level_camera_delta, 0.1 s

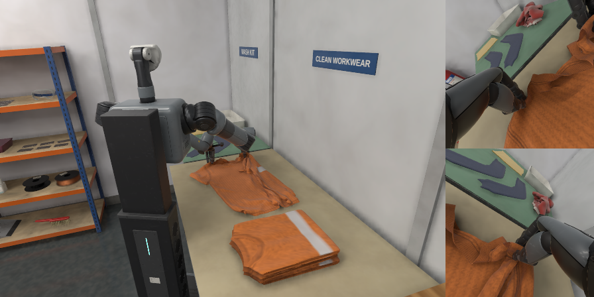R 99 750 1701, 0 100 4, -13 -4 99, 2, tips 15 32 125, 24 50 125, 6 51 126, -13 48 121. L -116 759 1643, 0 100 0, 4 0 -100, 0, tips 16 -39 124, 24 -50 125, 6 -49 125, -13 -47 121. Base. Camera 791, -2 38 92, 100 6 0

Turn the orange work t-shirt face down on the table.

R500504507500500500498t504526492i499488495m500491495r500500499 L498506502500500500500t503480492i499513495m500507496r500499500 B500500500
